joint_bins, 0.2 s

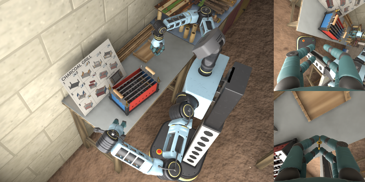R joints 104 66 -101 121 -85 88 2, 406 -247 946, 0 -1 -100, -61 -79 1, 0, tips 19 -6 130, 19 8 130, -19 5 130, -19 -6 130. L joints 123 109 -91 102 -51 112 -67, 302 433 1100, 13 -63 -77, 14 -76 64, 20, tips 19 18 131, 19 -18 131, -19 -18 131, -19 18 131. Torso joints 659. Base. Camera 27 850 2157, 24 -51 -83, -89 -46 3

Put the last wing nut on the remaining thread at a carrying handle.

128 95 135 112 135 129 121 0 128 128 128 128 128 128 128 128 128 128 128 128 128 128 128 128 128 128 128 46 128 128 128 128 128 128 128 128 128 128 128 128 128 128 128 128
